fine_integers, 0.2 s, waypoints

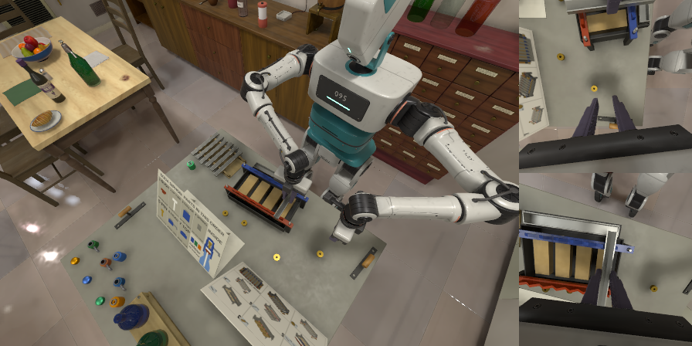R 449 64 158, 5 1 -100, -24 97 -1, 21. L 440 285 194, 0 -1 -100, -97 -24 0, 33. Base. Camera 755 276 986, -31 -40 -86, -73 68 -5
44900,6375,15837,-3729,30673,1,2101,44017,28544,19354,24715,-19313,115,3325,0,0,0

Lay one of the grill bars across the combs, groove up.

44893,6457,15914,-3730,30645,63,22,44021,28502,19371,24660,-19441,7,3325,0,3,2
